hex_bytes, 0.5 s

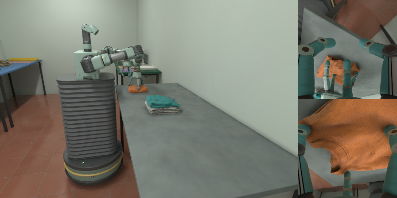R -111 443 1685, -4 99 12, -71 6 -71, 142, tips 0 -82 147, 70 41 146, -71 41 147. L -221 378 1863, 4 99 -17, 27 15 95, 53, tips 0 35 147, 30 -17 147, -30 -17 147. Base. Camera 473, 1 32 95, 100 -2 0

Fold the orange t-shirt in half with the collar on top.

7D97F16FC80080080000080080080080580D7F9800800800800800800800800800A07800800800800800800800800800800800800
